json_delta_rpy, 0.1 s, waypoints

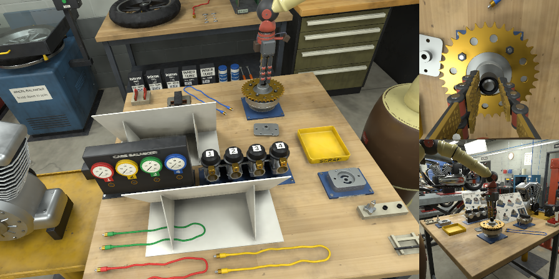R 668 -84 165, 0 0 -100, 29 -96 0, 28. Base. Camera 692 977 810, 16 -70 -69, -99 -15 -8

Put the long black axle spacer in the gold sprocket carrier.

{"arm": {"position": {"x": 0.6, "y": -0.2, "z": -7.4}, "rotation": {"roll": -0.5, "pitch": -0.1, "yaw": 0.0}, "grip": 0.00}, "base": {"forward": 0.4, "left": -0.8, "turn_left": 0.0}}
